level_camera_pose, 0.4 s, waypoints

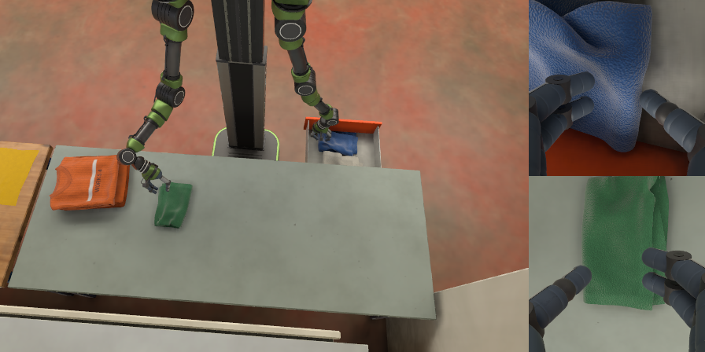R -464 1625 647, 18 93 -32, -98 20 2, 42, tips 0 -30 146, 12 29 147, -12 29 147. L 372 1910 1096, 23 97 -1, -97 23 7, 38, tips 0 28 145, 12 -27 147, -12 -27 147. Base. Camera 2599, 1 91 40, 100 -2 0
R384906412518593468402520502042t500500500i500500500m500500500 L593978524523597499403523507038t500500500i500500500m500500500 B500500500

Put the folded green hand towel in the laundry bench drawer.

L593970523523597499403523507038i500499500
